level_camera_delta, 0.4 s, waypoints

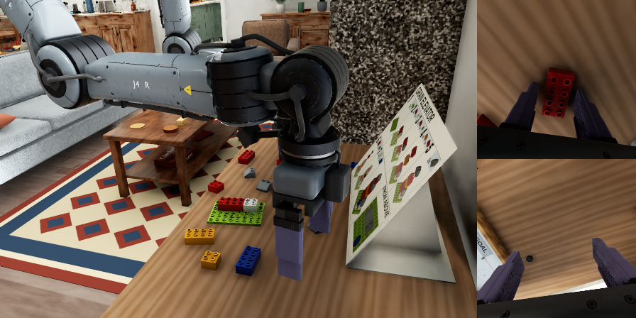R 71 308 407, 0 100 0, 50 0 86, 94. L 126 491 1073, 0 100 0, 39 0 -92, 48. Base. Camera 1266, -2 41 91, 100 5 0

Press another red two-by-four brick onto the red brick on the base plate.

L500508500499500499460
